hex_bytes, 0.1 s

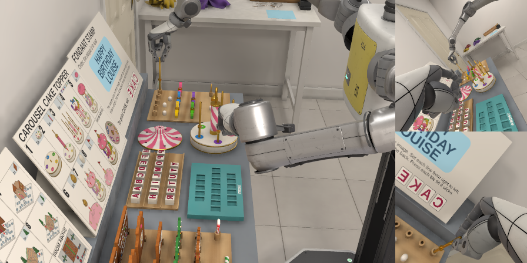R -123 715 1721, 0 100 0, -100 0 -1, 0, tips 17 40 134, 18 59 135, 7 47 76, -11 44 68. L 105 630 1012, -8 94 33, 22 34 -91, 0, tips 27 -85 102, 31 -119 131, 5 -44 70, -10 -41 63. Base. Camera 1768, 2 51 86, 100 -3 0

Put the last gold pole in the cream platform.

800800774800800800FFF8008008008008008008008008008008007EB800800800800800800FFF800800800800800800800800800800800800800800800
